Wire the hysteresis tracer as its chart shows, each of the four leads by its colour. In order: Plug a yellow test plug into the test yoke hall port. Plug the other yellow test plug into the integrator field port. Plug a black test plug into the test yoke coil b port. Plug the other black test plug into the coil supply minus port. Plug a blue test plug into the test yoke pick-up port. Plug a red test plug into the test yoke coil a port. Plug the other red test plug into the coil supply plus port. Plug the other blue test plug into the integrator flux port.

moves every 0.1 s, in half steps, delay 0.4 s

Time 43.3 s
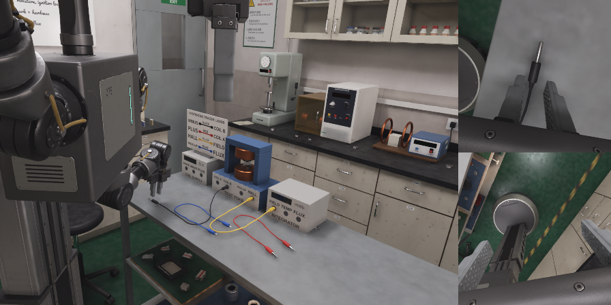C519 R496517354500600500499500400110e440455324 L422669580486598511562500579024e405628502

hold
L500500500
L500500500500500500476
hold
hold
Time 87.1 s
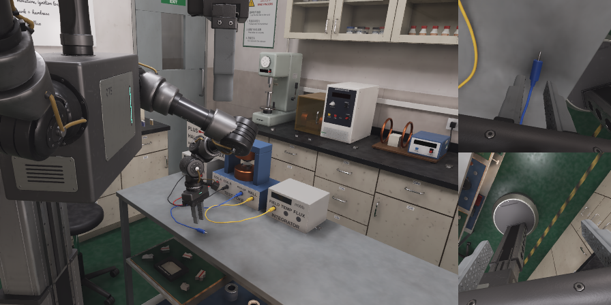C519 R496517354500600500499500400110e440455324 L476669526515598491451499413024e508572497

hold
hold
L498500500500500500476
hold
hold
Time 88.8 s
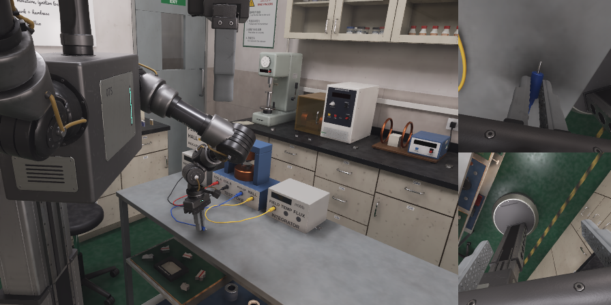C519 R496517354500600500499500400110e440455324 L477673525515599491448500414012e506577492

L544462496500600500500
L554478496500598500500
L558486497500598500500
L561496499500598500500
L559500501500598500500
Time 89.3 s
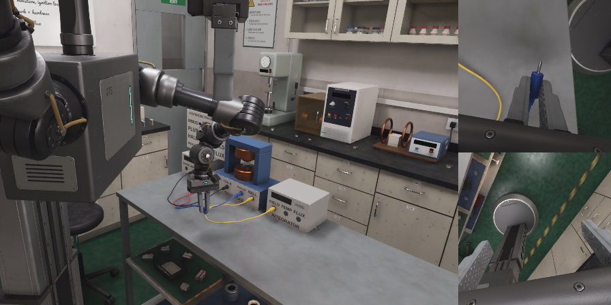C519 R496517354500600500499500400110e441455324 L481655525506598483405500468012e514556500

L559502501502598500500
L559502501502596500500
L561502499500596498500
L563500501500598500500
L564500502500596500500
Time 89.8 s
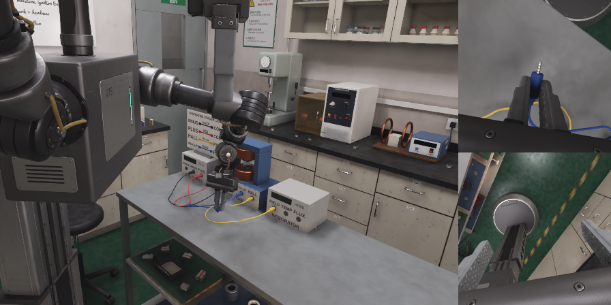C519 R496517354500600500499500400110e440455324 L495653524491598484413500548012e514550488

L564500502500598500500e491508471
L562502503500596498500e491508475
L564500502500596498500
L565502502500598500500
L566500504502598500500
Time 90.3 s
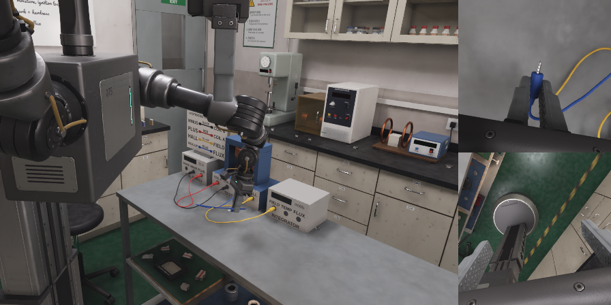C519 R496517354500600500499500400110e440455324 L512653524482598497484500599012e511552477

L565502502502596498500
L567500502500598498500
L567500502500598500500
L567500502500598500500
L567502500500598500500
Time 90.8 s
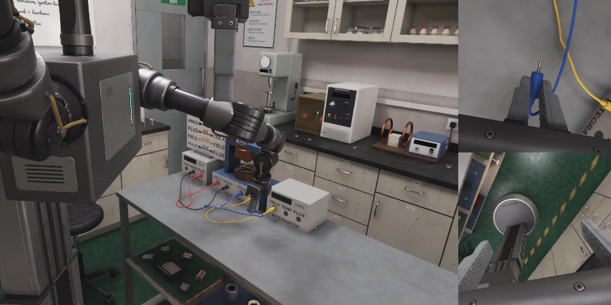C519 R496517354500600500499500400110e440455324 L526653525485598510554500584012e509555473

L569502499500598498500
L569504499500598498500
L569506501500596498500
L572518505500596500500
L571530509500590500500
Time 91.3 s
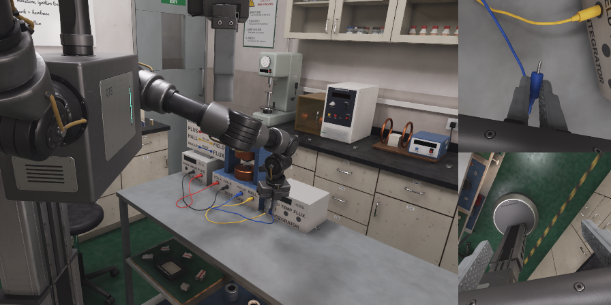C519 R496517354500600500499500400110e440455324 L543654525497598518599500516012e507561471

L562548517500570500500
L551556523500546498500
L532550520500520498500
L519534515
L507516507500500498500
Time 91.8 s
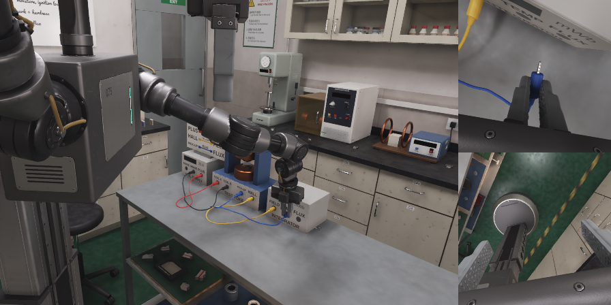C519 R496517354500600500499500400110e440455324 L560658526510598515581501441012e508567479

hold
hold
hold
hold
hold
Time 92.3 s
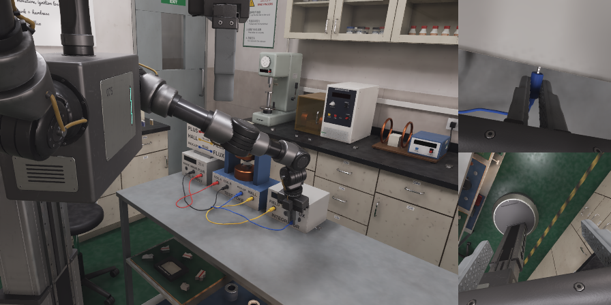C519 R496517354500600500499500400110e440455324 L566667530513598513572500430012e508572495

hold
hold
hold
hold
hold
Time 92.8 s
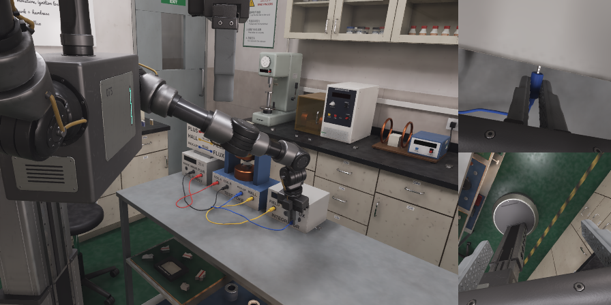C519 R496517354500600500499500400110e440455324 L566667530513598513572500430012e508572495

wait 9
L505502503498500502500
L507504505
L512502512
L512502512498500500500
L513500516
